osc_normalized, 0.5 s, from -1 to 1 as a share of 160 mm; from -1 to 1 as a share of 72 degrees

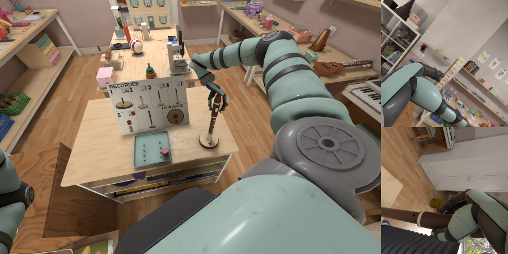R 370 -380 1049, -44 41 -80, -73 -68 6, 31, tips 10 17 104, 18 61 105, 3 61 106. L 518 257 1464, 100 7 1, 7 -100 -6, 81, tips 13 10 103, 18 -89 104, 3 -89 105. Base. Head -33 52. Camera 68 -42 1498, 50 -33 -80, -54 -84 1

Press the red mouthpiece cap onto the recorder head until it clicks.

[0.025, -0.026, 0.071, 0.000, 0.000, 0.000, -0.01, 0.010, 0.005, 0.000, 0.000, 0.002, 0.000, -0.001, 0.003, -0.006, 0.026, -0.051, -0.051, 0.015, 0.010, -0.014, -0.86, 0.000, -0.050, 0.006, 0.000, 0.050, 0.006, 0.000, 0.050, 0.000, 0.000, 0.000, 0.000, 0.000, 0.000]
